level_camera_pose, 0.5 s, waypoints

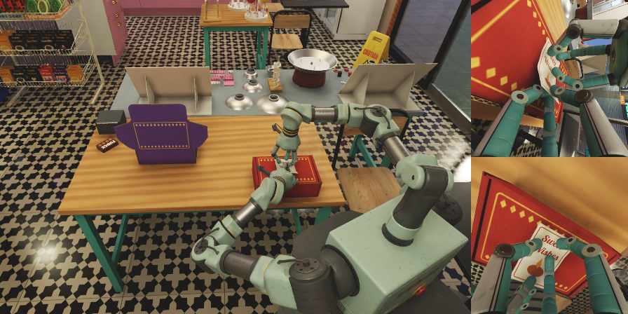R 215 881 948, -2 100 2, 100 2 6, 27, tips 0 -22 146, 19 10 146, -19 11 146. L 217 879 872, 39 45 80, -5 -86 51, 0, tips 0 9 146, 5 -3 145, -6 -4 146. Base. Camera 985, 1 67 74, 100 -1 0
R554720487498600502600502506027t500500500i500500500m500500500 L554720468539545580495414551000t500500500i500500500m500500500 B500500500

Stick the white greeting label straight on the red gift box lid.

R554723487498600502600502506028t500499500 Lt500490495i488507493m512508492
